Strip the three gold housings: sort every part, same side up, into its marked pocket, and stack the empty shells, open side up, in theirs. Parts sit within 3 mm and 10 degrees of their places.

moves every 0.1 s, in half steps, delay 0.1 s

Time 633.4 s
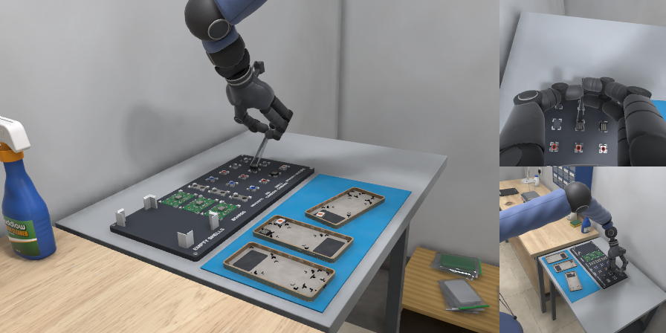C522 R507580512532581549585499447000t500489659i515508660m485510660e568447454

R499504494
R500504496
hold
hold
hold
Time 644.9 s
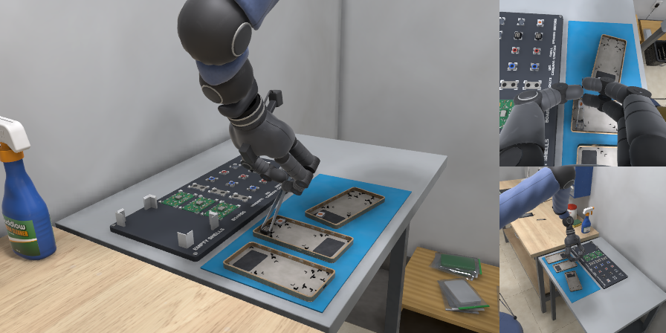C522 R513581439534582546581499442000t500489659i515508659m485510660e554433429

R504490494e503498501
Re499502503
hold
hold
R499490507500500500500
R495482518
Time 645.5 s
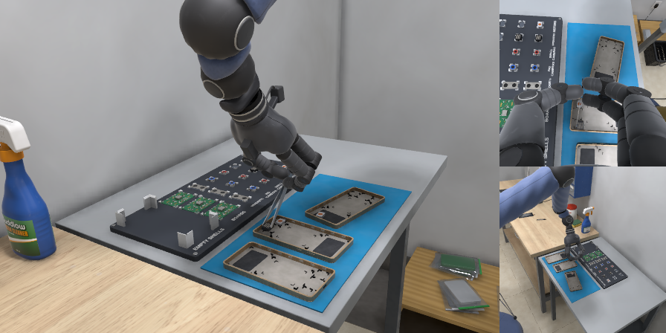C522 R514580438534582546581499442000t500489659i515508659m485510660e555431429

R491482540
R484486563500498500500
R481492580
R479498586e507512519
R478498588501498502500e504514518
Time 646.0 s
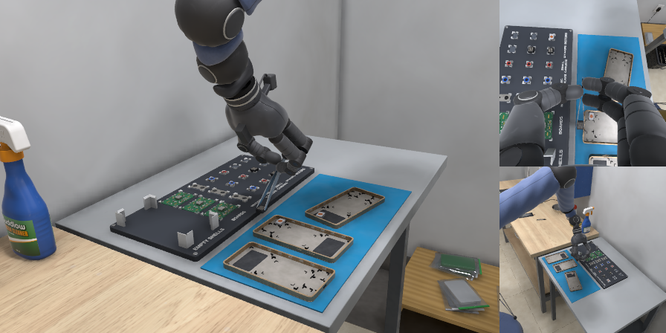C522 R511577452534582546582498442000t500489659i515508659m485510660e558431433

R479496586501496502500e502516519
R480496587
R479498586501496502500
R480498587
R480496587503496501500e503538530
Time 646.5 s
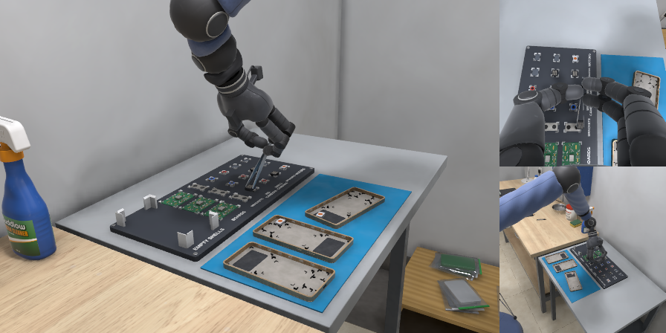C522 R505577477533582546583498444000t500489659i515508659m485510660e560434438

R480498587e504548536
R480498587502496499500e504552536
R479496586e501552530
R478498584e499554525
R478502579501498502500e495556522
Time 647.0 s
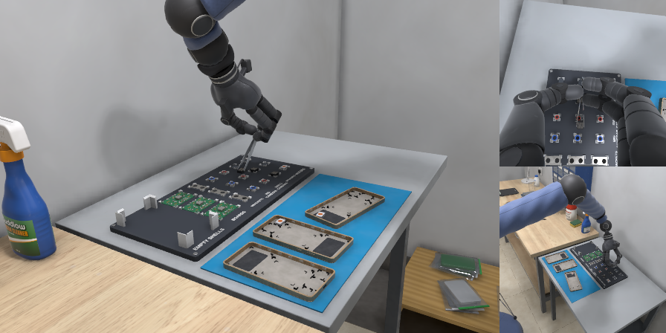C522 R500577502532582547584498446000t500489659i515508659m485510660e561444446

R483506570e494554519
R489510550503498501500e493548512
R493510528e495538509
R497504508
R500498500
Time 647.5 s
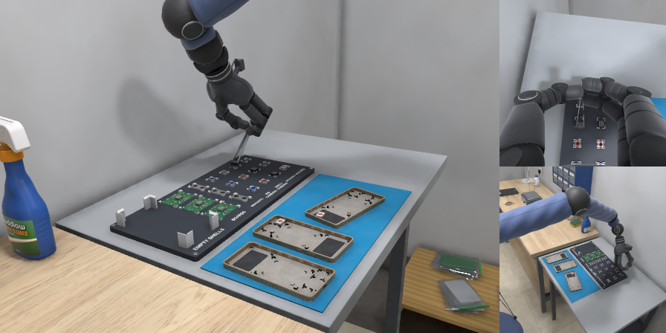C522 R496580518532582547585498447000t500489659i515508659m485510660e561455451

hold
hold
R499502498500498500500
R497508499i500497499m500493496
R499508498
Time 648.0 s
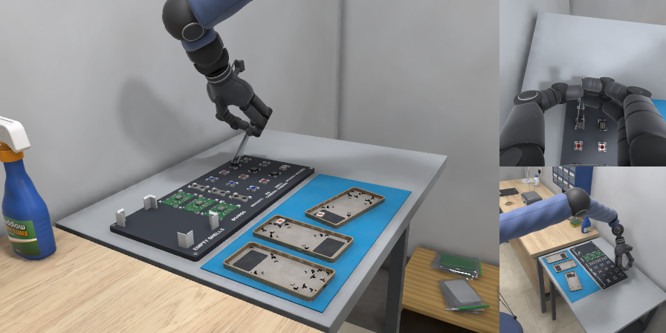C522 R496580519531582548585499447000t500489659i515508659m485510660e561456451

R500506496
R501502497
hold
hold
hold
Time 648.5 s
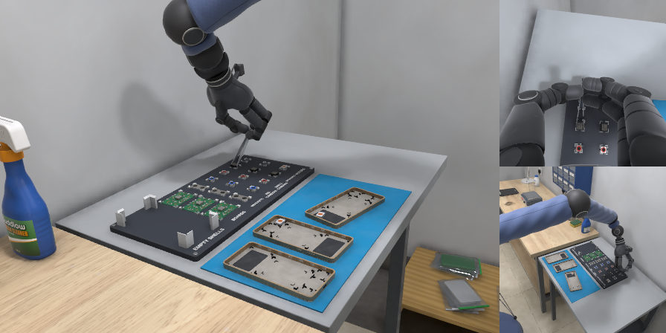C522 R496582519531582548585498448000t500489659i515508660m485510660e560457451

hold
R502496495
hold
hold
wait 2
Rt500504498i500498499m500494497
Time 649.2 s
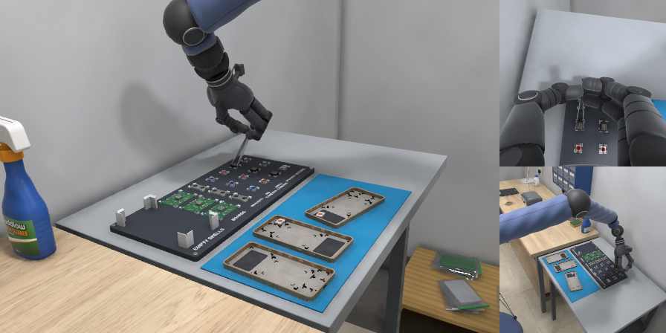C522 R496582519531582548585499448000t500489659i515508660m485510660e561457451

Rt500503498m500495497
Ri500499499m500496497
Rt500502499m500497498
R503498496i500500499
Rt500501499i500499500
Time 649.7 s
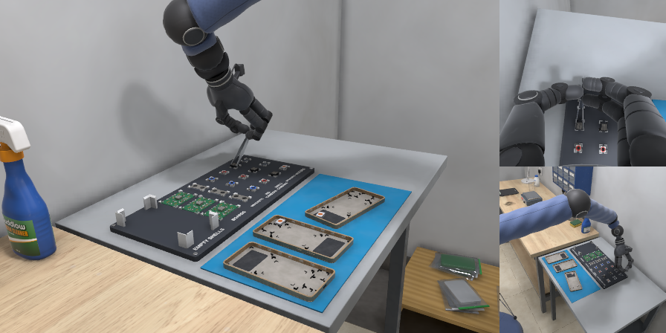C522 R496582519531582548585498448000t500489659i515509660m485510660e561457451

R505496496i500499500m500498499
Ri500499500
R502496495
hold
R501496497m500499499
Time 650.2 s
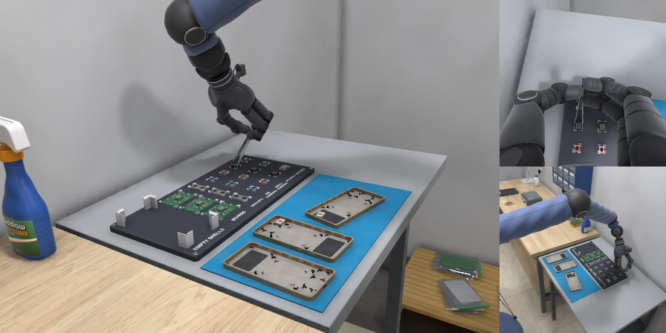C522 R496582519531582548585499448000t500489659i515509660m485509660e561457452

R503494501i500500499
R504494503
R504492503
R504490500
R504486498i500500501m500499500
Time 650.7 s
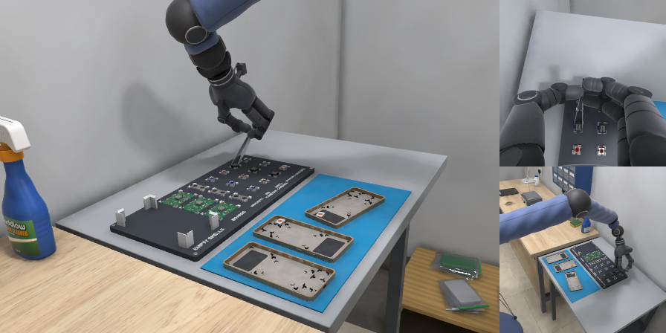C522 R497581520531582548585498448000t500489659i515509660m485509660e562456452

R501484497
R499486498i500499500
R499490498
R501494497
hold
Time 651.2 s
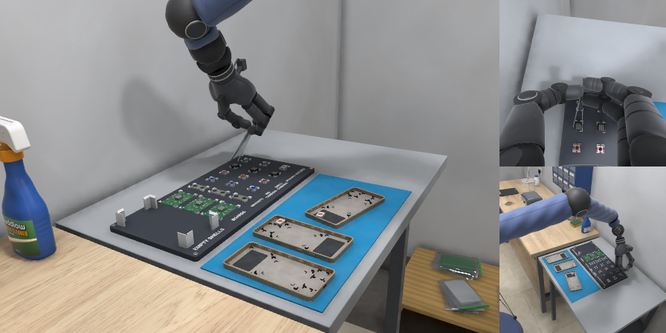C522 R497579520531582548585499448000t500489659i515509660m485510660e562455452

hold
R505490491
R511486481
R526488461
R537494440500498500500
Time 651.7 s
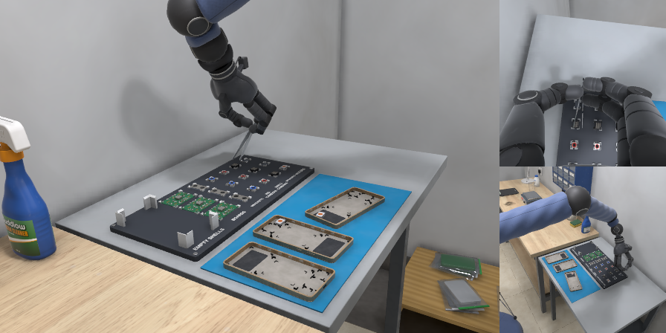C522 R499578517531582548585499448000t500489659i515509660m485510660e563453452

R547496424
R553496417499498498500e526468507
R554498414499498498500e523472507
R551498413497496499500e521474506
R554498414
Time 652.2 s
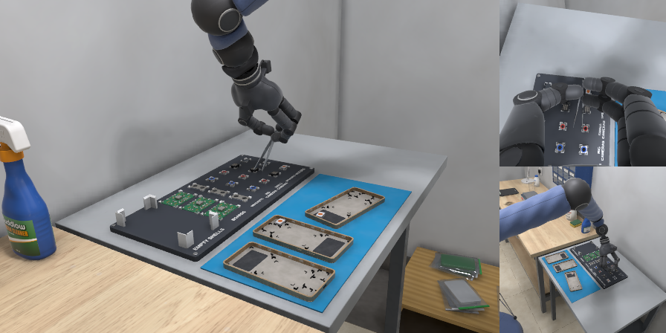C522 R512578497529582550587499450000t500489659i515509660m485510660e572442455

R556496413497498499500
R553496412498496496500
R551496413e507486497
R553498412499498498500e505486496
R554498414497498499500e497472479
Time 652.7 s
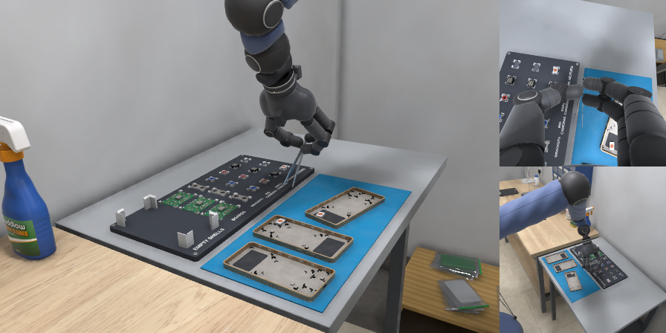C522 R526577474528582550589498454000t500489659i515509660m485510660e578434455

R550502420e485464465
R542506431498500496500e482482471
R528508453e489502492
R516512472499500498500e495512503
R507508488e495510504
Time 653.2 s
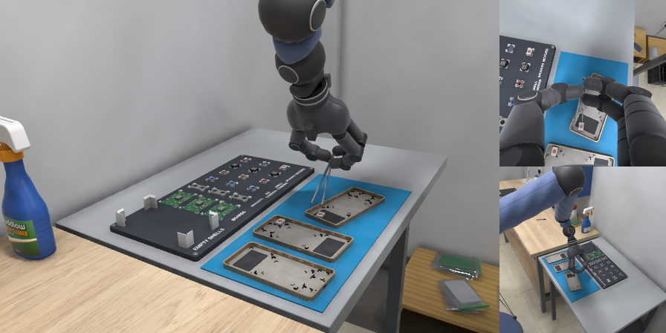C522 R537579457528582550589497455000t500489659i515509660m485510660e575428449

R504502494e497506504
Re501502502
hold
hold
R497504495
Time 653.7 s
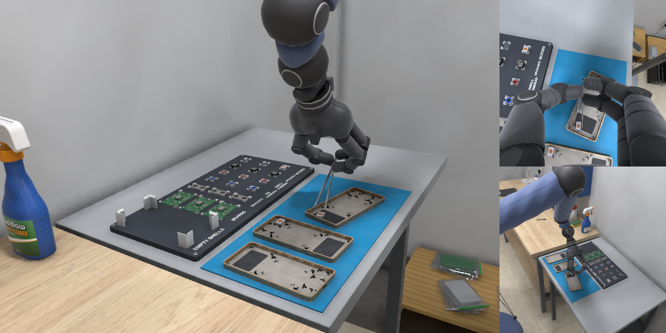C522 R538580456528582550589497455000t500489659i515509660m485510660e575429449

R498512492
R498512492
R497510495
hold
hold
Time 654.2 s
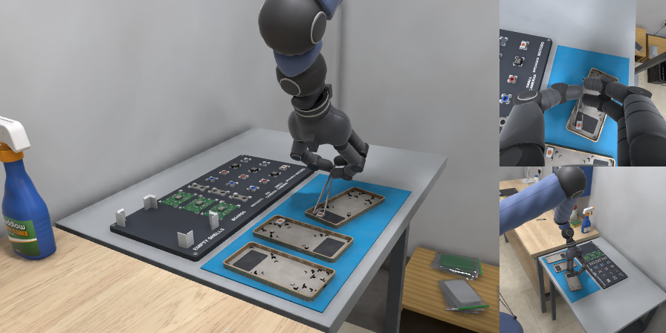C522 R537584455528582550589497455000t500489659i515509660m485510660e573431449

hold
R496498497t500503499i500497498m500497499
Rt500506497i500495497m500495498
Rt500508496i500493496m500494497
Rm500493496
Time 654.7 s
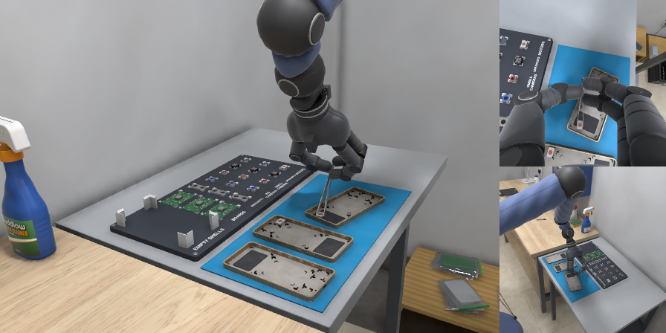C522 R536584455528582550589497455000t500490659i515508660m485510660e572432449

hold
Rt500508495
hold
R499496498
R499494498
R501492497
R503490496
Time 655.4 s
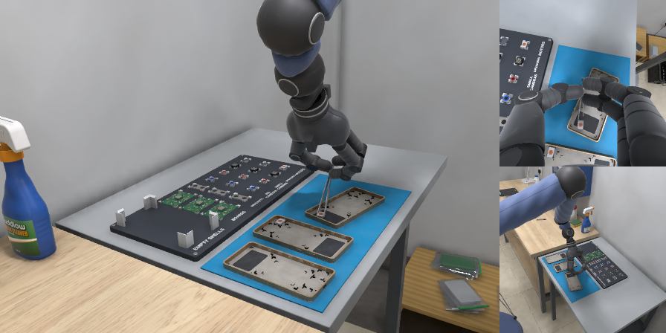C522 R536583455528582550589497455000t500490659i515508659m485510661e573431449

R505486496
R505484496
R504484494
R502488495
hold
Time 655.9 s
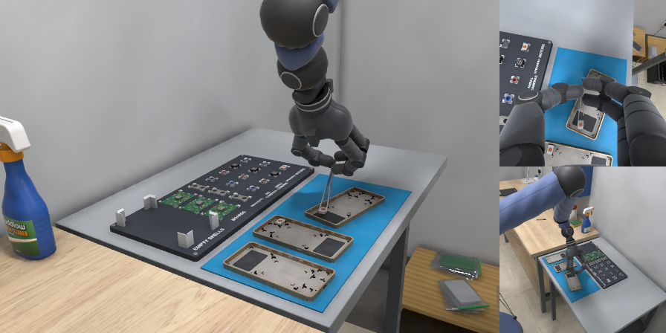C522 R537581455528582550589497455000t500490659i515508659m485510661e574429449

hold
R501498497
hold
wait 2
R498490505
R493482517
